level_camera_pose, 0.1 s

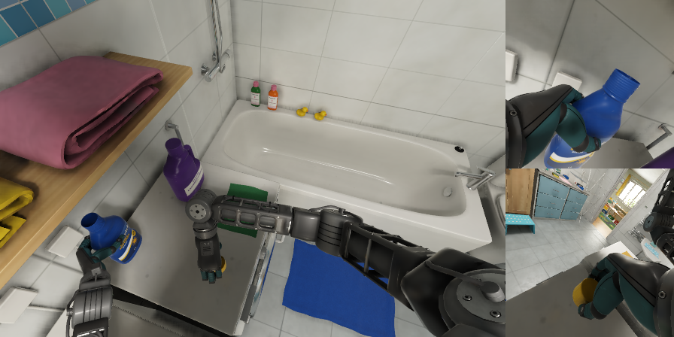R -110 739 176, 0 100 0, 10 0 -99, 44, tips 15 18 125, 21 77 125, 4 76 125, -12 71 122. L -439 684 244, 15 48 87, 99 0 -17, 58, tips 13 -15 124, 21 -88 126, 3 -89 125, -13 -88 122. Base. Camera 872, 0 81 59, 100 0 0
R473685294500600500510500401044t500500500i500500500m500500500r500500500 L390671311515548587599500483058t500500500i500500500m500500500r500500500 B500500500

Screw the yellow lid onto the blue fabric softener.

R472672294501600500526500404029t501510499i500492499m500498499 L403668309525548584596500472044t505469493i500515499m501512499r501505500
